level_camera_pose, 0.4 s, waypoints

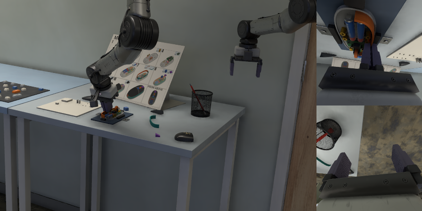R 370 345 1792, 0 100 0, 100 0 -8, 94. L -169 507 1734, 18 91 37, -90 0 44, 2. Base. Camera 542, 2 27 96, 100 -6 0
R593586698500600500600500492094 L458627684518591537410500544002 B500500500

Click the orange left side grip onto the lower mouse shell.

L458629683517591537410499544000
